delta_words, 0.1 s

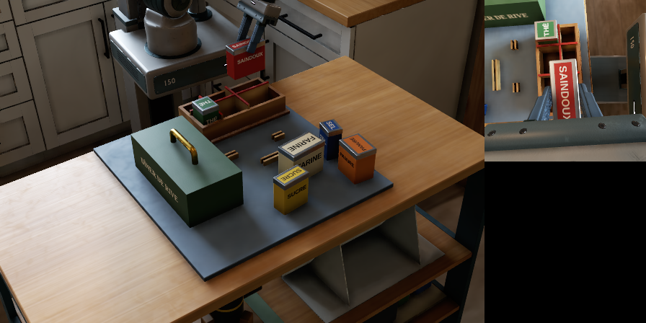R -16 814 1559, -36 90 -24, -56 0 83, 39. Base. Camera 1015, -2 60 80, 100 3 0

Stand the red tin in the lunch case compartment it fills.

R down 6 away 14 cw 1 close 12 B500500500
